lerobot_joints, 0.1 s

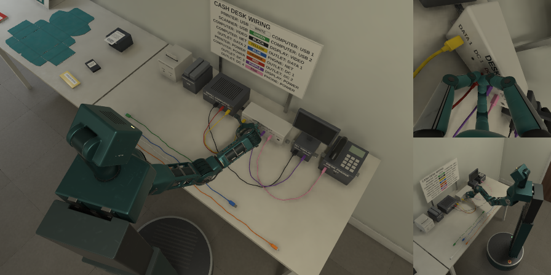R joints 39 40 61 41 -86 29, 641 -324 57, 73 -29 -62, -4 -92 39, 1, tips 0 -11 151, -1 -1 145, -12 7 151. Torso joints 595. Base. Camera -212 -349 1292, 50 17 -85, 28 -96 -3
{"j1.pos": 39.4, "j2.pos": 39.7, "j3.pos": 61.4, "j4.pos": 40.7, "j5.pos": -86.0, "j6.pos": 29.2, "grip.pos": 1, "thumb_x.pos": 0.0, "thumb_y.pos": -11.4, "thumb_z.pos": 151.4, "index_x.pos": -1.1, "index_y.pos": -0.6, "index_z.pos": 144.5, "middle_x.pos": -11.6, "middle_y.pos": 6.7, "middle_z.pos": 151.5, "t1.pos": 594.7, "forward.pos": 0.0, "left.pos": 0.0, "turn_left.pos": 0.0}

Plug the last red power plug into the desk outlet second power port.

{"j1.pos": 39.5, "j2.pos": 38.6, "j3.pos": 63.3, "j4.pos": 41.0, "j5.pos": -85.9, "j6.pos": 29.1, "grip.pos": 26, "thumb_x.pos": 0.0, "thumb_y.pos": 21.7, "thumb_z.pos": 127.3, "index_x.pos": -24.7, "index_y.pos": -13.8, "index_z.pos": 119.3, "middle_x.pos": 27.5, "middle_y.pos": -16.3, "middle_z.pos": 113.5, "t1.pos": 594.5, "forward.pos": 0.1, "left.pos": 0.0, "turn_left.pos": 0.0}
